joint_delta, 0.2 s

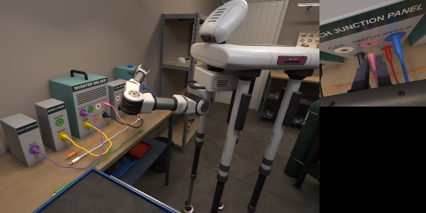R joints -20 97 74 126 106 85 -65, 598 -342 162, 42 -38 -82, -67 -74 -1, 14. Torso joints 596. Base. Camera 610 783 558, -19 -90 -39, -98 19 3

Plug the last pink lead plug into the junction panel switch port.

R506500504483502495511486 B500500500
